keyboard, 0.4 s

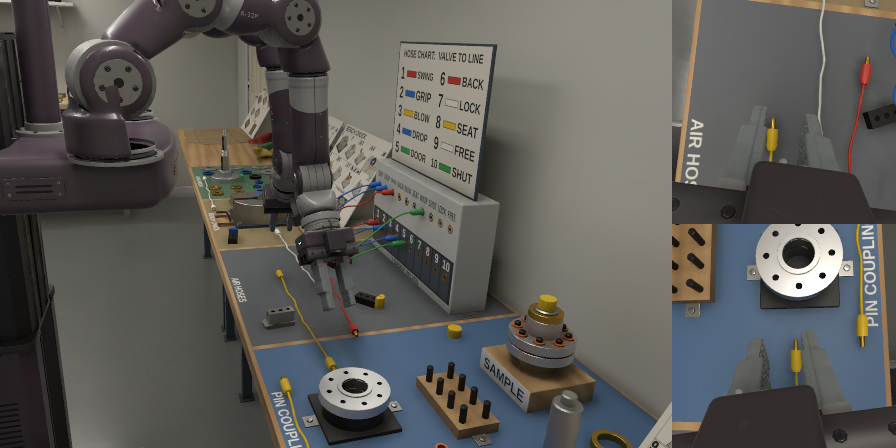R 22 417 845, 25 82 -52, -89 -1 -45, 29. L -113 416 1242, -13 81 57, 97 0 23, 29. Base. Camera 550, 1 31 95, 100 -4 0

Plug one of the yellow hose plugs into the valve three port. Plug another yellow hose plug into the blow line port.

R> a7 f61 w13 e7 L> d4 f61 s16 q5
